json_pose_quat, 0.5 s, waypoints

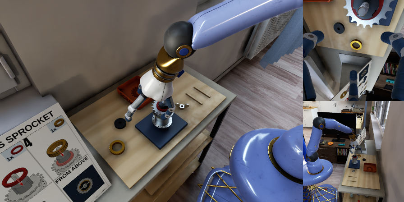R 515 149 168, 29 9 -95, -69 71 -14, 110, tips 0 -66 147, 54 31 147, -54 31 147. Camera 311 477 635, 32 -58 -75, -86 -51 2
{"arm": {"position": [0.515, 0.149, 0.168], "rotation": [0.153, -0.381, 0.912, -0.012], "gripper": 0.110, "thumb": [0.000, -0.066, 0.147], "index": [0.054, 0.031, 0.147], "middle": [-0.054, 0.031, 0.147]}}

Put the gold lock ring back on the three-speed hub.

{"arm": {"position": [0.547, 0.222, 0.109], "rotation": [0.176, -0.638, 0.748, -0.046], "gripper": 0.073, "thumb": [0.000, -0.051, 0.147], "index": [0.034, 0.020, 0.147], "middle": [-0.035, 0.020, 0.147]}}
